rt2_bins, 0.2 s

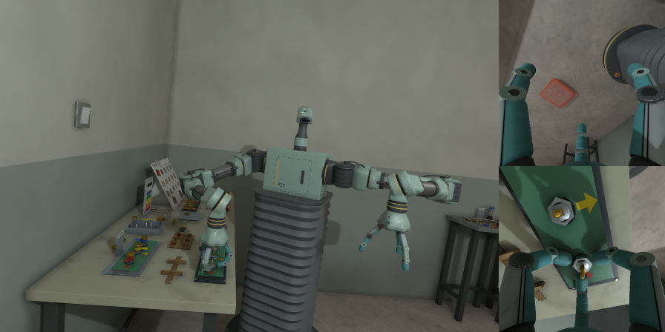R 522 -118 20, 0 0 -100, 32 95 0, 33, tips 0 -24 132, 22 12 133, -21 12 133. L 301 422 150, 0 0 -100, 7 -100 0, 142, tips 0 82 147, 71 -41 147, -71 -41 147. Base. Camera 1313 357 488, -90 -43 -11, -44 89 11

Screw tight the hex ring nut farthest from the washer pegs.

0 128 128 128 128 128 131 192 128 128 128 128 128 128 128 128 128 128 128 128 128 128 128 0 128 128 128 128 128 128 128 128 128 128 128 128
